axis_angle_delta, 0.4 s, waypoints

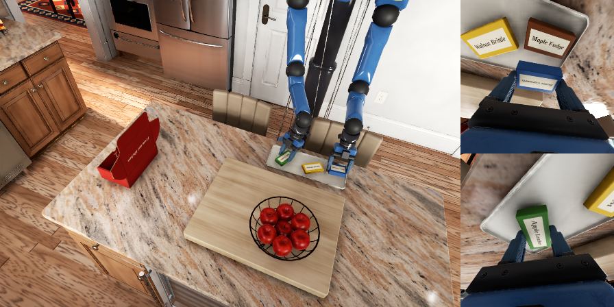R 658 -30 32, 29 -15 -95, 47 88 0, 49. L 680 226 82, 33 4 -94, -12 99 0, 79. Base. Camera 1677 26 1123, -63 -22 -75, -37 93 4

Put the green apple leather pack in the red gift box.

right position: -2.7 -2.5 5.5; rotation: -0.06 -0.30 0.95 3.6; gripper: 4.7
left position: -13.8 0.2 4.5; rotation: 0.05 -0.64 -0.77 4.8; gripper: 7.7
base: 0.0 0.0 0.0
